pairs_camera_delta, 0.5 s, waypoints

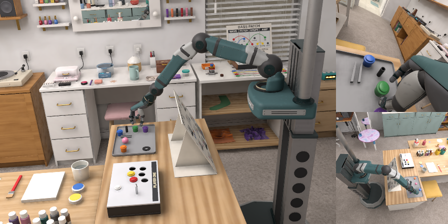R -175 62 1954, -4 96 26, -86 -16 48, 25, tips 15 19 124, 15 75 125, 6 44 74. Base. Camera 899, -5 -91 -41

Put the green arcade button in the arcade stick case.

position x=-9 y=+21 z=+8 rotation rx=+0.2 ry=-0.6 rz=+0.2 grip=+1 thumb thumb_x=+0 thumb_y=+1 thumb_z=+0 index index_x=+0 index_y=+0 index_z=+0 middle middle_x=+0 middle_y=+0 middle_z=+1
